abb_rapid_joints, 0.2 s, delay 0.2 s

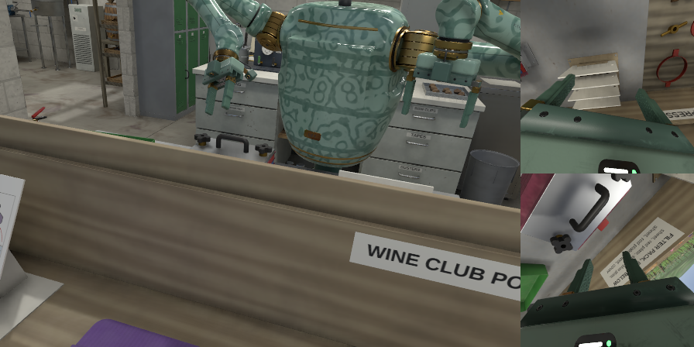R joints 136 39 -137 134 59 -44 138, 463 -118 247, 58 35 -73, 2 90 44, 54. L joints 108 84 -77 128 160 -139 100, 318 372 313, 0 0 -100, 0 100 0, 110. Torso joints 365. Base. Camera 1197 553 527, -74 -52 -42, -60 80 7
T_ROB_R: MoveAbsJ [136.0,39.1,-137.1,133.7,58.9,-44.2,138.0], vmax, fine, tool0;
T_ROB_R: g_MoveTo 53.8;
T_ROB_L: MoveAbsJ [107.6,84.5,-77.5,128.3,159.6,-138.6,99.6], vmax, fine, tool0;
T_ROB_L: g_MoveTo 110.0;
Set_torso [365.1];
Set_base [0.0,0.0,0.0];

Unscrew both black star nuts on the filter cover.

T_ROB_R: MoveAbsJ [136.2,34.2,-137.0,124.9,90.7,-47.5,121.9], vmax, fine, tool0;
